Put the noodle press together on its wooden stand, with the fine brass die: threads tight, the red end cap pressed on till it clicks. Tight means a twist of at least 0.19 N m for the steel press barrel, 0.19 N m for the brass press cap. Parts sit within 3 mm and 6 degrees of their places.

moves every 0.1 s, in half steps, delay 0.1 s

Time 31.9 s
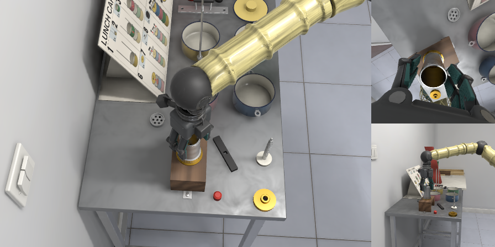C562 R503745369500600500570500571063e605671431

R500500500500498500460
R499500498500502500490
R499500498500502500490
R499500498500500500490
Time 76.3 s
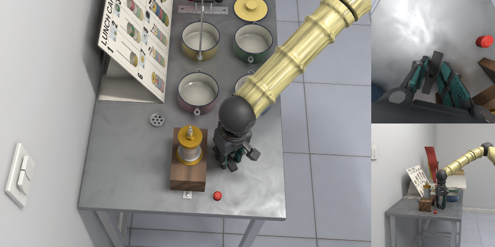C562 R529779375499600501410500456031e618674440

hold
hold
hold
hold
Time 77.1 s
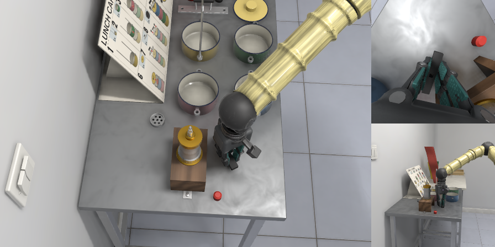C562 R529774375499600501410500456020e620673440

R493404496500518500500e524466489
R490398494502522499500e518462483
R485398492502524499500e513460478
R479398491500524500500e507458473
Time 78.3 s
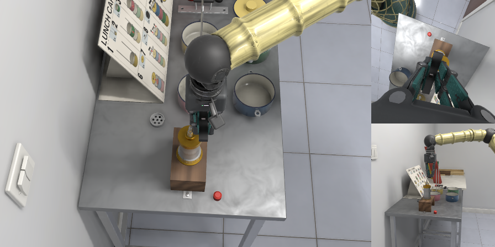C562 R508717367500600501400500503020e617649420

R471512491
R489520497
R498514499
hold
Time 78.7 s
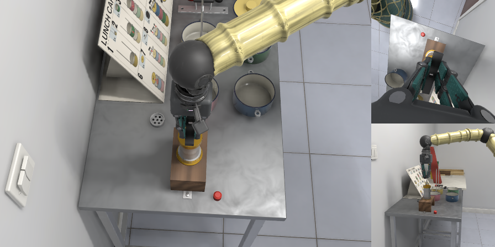C562 R503719366500600501400500505020e611648416

hold
hold
R502500499
hold
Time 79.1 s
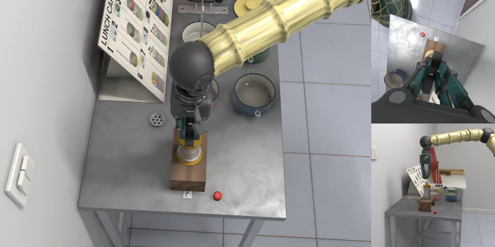C562 R502720366500600501400499505020e611649416

hold
R500508500500502500500
R501520502
R501526502
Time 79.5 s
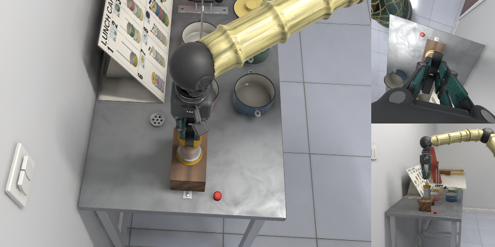C562 R503721366500600501400500506020e611649416

R501528502e497512511
R500522500
R500516500
R499510498
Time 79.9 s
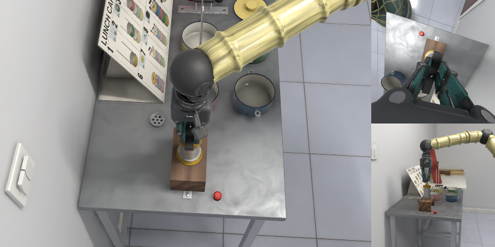C562 R503726366500600501400500506020e610651417

R499508498
hold
hold
hold
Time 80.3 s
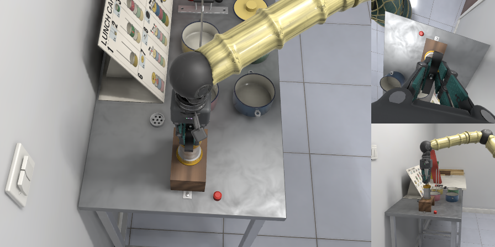C562 R502728366500600501400500506020e610651417

R501500498501500502520
hold
hold
hold
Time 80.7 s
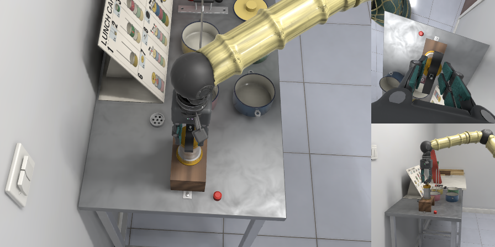C562 R503728366499600501400499506040e610651417

hold
hold
R500476500
R501452498500500500504e509492495
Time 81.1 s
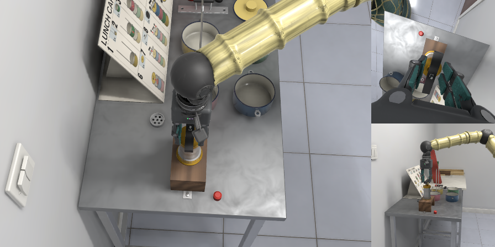C562 R503728366499600501400499506040e610651417

R511438489500494500500
R521442478499488498500
R534454464500476500500
R545474451500466500500e519494507
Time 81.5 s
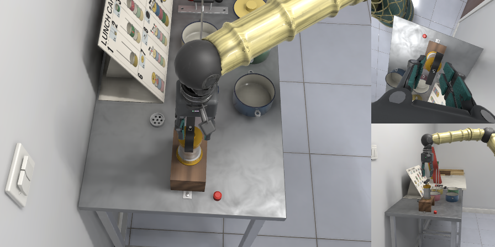C562 R506715363499600501400499500044e613648416

R552510447500458500500e510508516
R549546452499454498500e501518518
R539582460499448498500e488530524
R532606466499440498500e476542527
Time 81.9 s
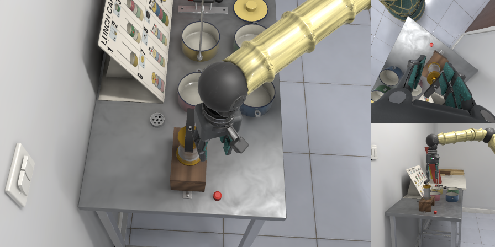C562 R516720353499600501405499468044e616648419

R524618475500438500500e468552527
R516620483500438500500e466556526
R511620489500438500500e463558523
R508620492500442500500e462556519
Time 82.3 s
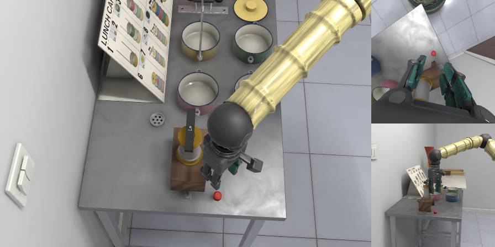C562 R520746348499600501430500429044e610658424

R505606495500456500500e464548514
R501586498500472500500e471538508
R501556498
R502530499
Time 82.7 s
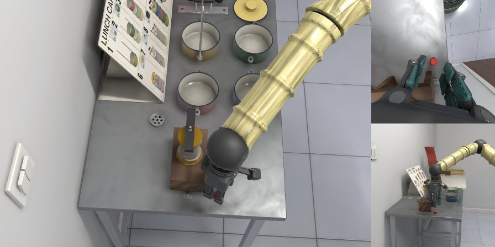C562 R521767347500600502453501412044e602669427

R502510499498500501500
hold
hold
R499500498
